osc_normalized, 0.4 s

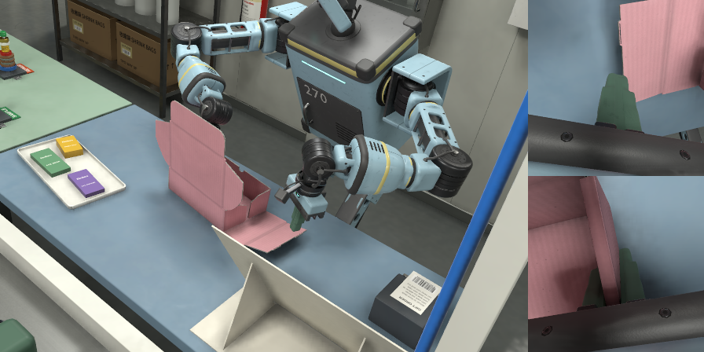R 560 -112 21, 45 1 -89, 1 -100 0, 9. L 541 293 105, -1 -12 -99, -29 -95 12, 0. Base. Camera 1375 912 933, -62 -55 -56, -72 68 12

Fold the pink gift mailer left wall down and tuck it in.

[0.000, 0.000, 0.000, 0.000, 0.000, 0.000, 0.86, -0.003, 0.044, -0.294, -0.014, 0.038, 0.357, 1.00, 0.000, 0.000, 0.000]
